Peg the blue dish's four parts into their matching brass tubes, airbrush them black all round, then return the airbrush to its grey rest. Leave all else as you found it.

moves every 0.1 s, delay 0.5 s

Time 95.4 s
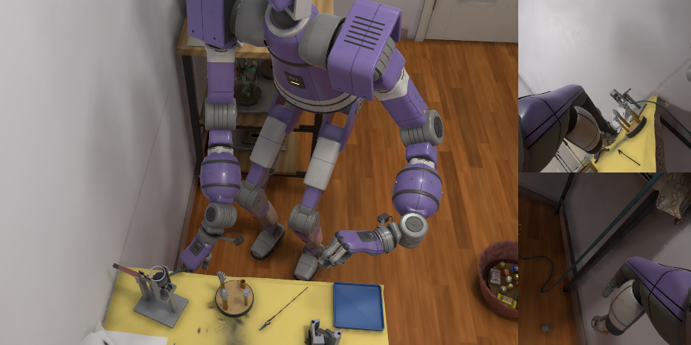C549 R449842447494599508428501430021t515521624i515572625m506543574r490540566e467753524 L535768411432564464567574505000t515462623i519451625m506456568r490459560e602739495

R489501515501504500500 B503501521
R489500515501504500500 B503501521
R488500515500504500500 B504501522
R488500516500504500500 B504502522
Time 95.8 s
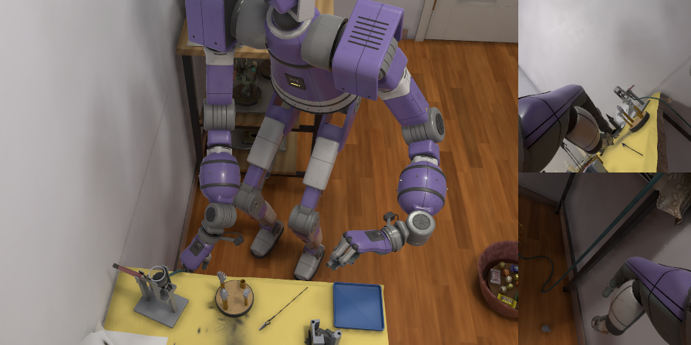C549 R449842447494599508428501431021t515521624i515572625m506543574r490540566e466753524 L540768410434564461567574508000t515462623i519451625m506456568r490459560e603739497

R487500517500505500500 B504502524
R488500516500505500500 B504501524
R487500517500505500500 B504501525
R486501518500505500500 B504501525
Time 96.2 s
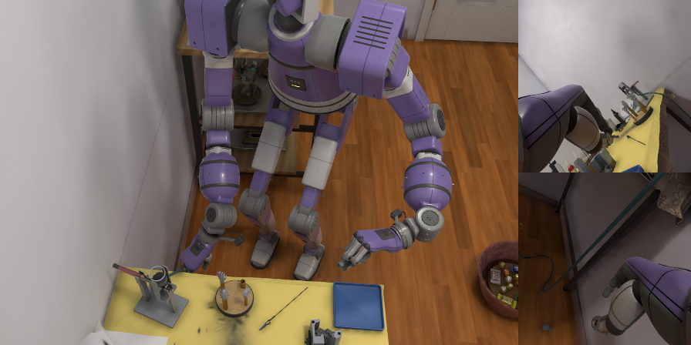C549 R449842447494599509428502430021t515521624i515572625m506543574r490540566e465754524 L547768410436564457566574512000t515462623i519451625m506456568r490459560e605739501

R487500518500505500500e493498513 B505502525
R487500518500505501500e493498513 B505502526
R486500518500505501500 B505502527
R487500518500505500500 B504501526
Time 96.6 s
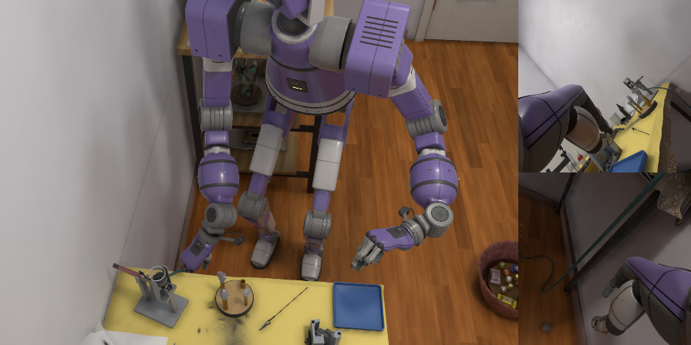C549 R449842447494599508428501430021t515521624i515572625m506543574r490540566e463753524 L555768410439564453565574517000t515462623i519451625m506456568r490459560e607739504

R486500519500506500500 B504501526
R486500519500505500500 B504502526
R486500518500505500500 B505502526
R486500518500505500500 B505502526
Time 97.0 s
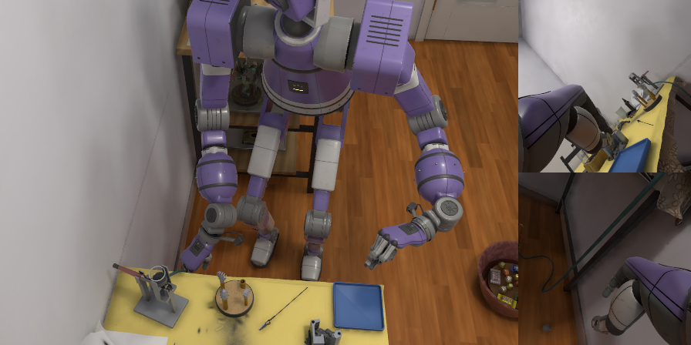C549 R449842447494599508428501430021t515521624i515572625m506543574r490540566e461753523 L563768411443564449564574521000t515462623i519451625m506456568r490459560e608739509

R486501518500505500500 B504501526
R487501519500505500500 B504501526
R487500518500505500500 Li500498500 B504501526
R487500517500505500500 B504502525
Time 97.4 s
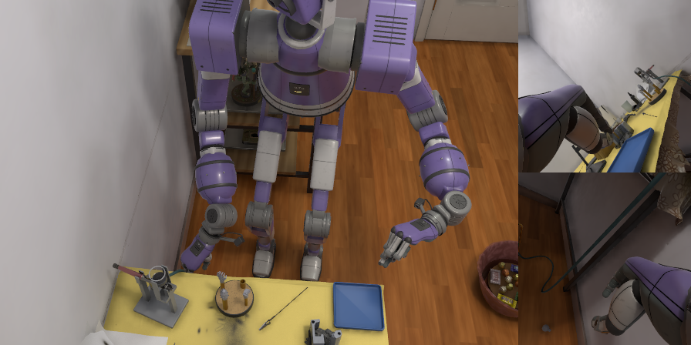C549 R449842447494599508428501431021t515521624i515572625m506543574r490540566e459752522 L570768412446564445562574526000t515462623i519451625m506456568r490459560e609739513

R487500517500505500500 B504502525
R487500517500505500500 B504502524
R488500517500505500500e493495509 B504501523
R488500515500505500500e494495509 B504501522
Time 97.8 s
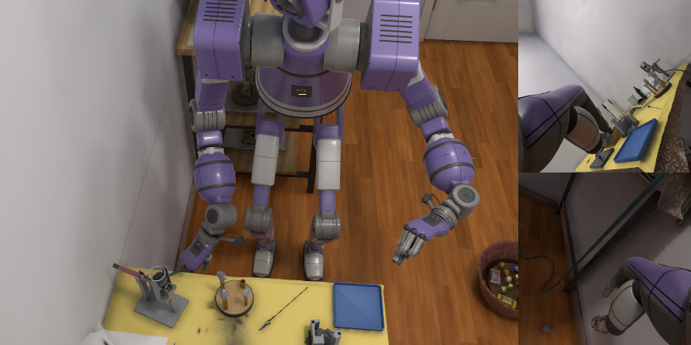C549 R449843447494599508429501430021t515521624i515572625m506543574r490540566e458750521 L580768414451564441560574531000t515462623i519451625m506456568r490459560e610739518

R488500515501504500500 B504501522
R489500515501504500500 B504501521
R489500515500504500500 B504501521
R490500514500504500500 B503501520
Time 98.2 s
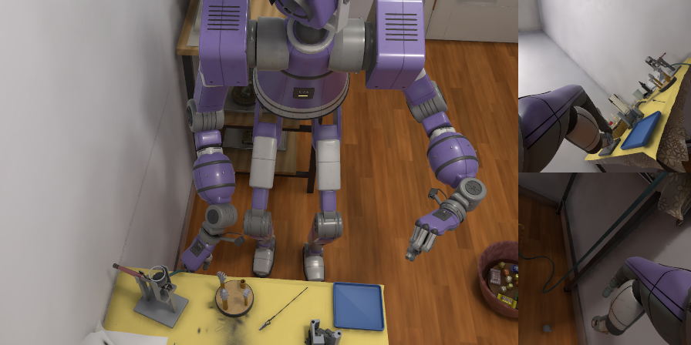C549 R449842447494599508429501430021t515521624i515572625m506543574r490540566e457749520 L588768417455564438558574535000t515462623i519451625m506456568r490459560e610739522

R490500512500504500500 B503501519
R491500512500503500500 B503501517
R491500511500503500500 B503501516
R492500511500503500500 B503501515
